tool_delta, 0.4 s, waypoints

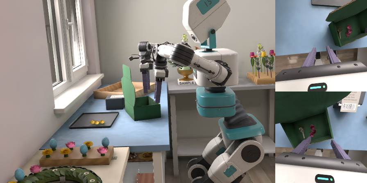R 29 407 2008, 0 100 0, 18 0 98, 90. L 76 400 1720, -12 98 15, -1 -15 99, 46. Base. Camera 543, -1 20 98, 100 7 0

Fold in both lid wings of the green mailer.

R513515469503502527446 L530500491490502531488 B500500500
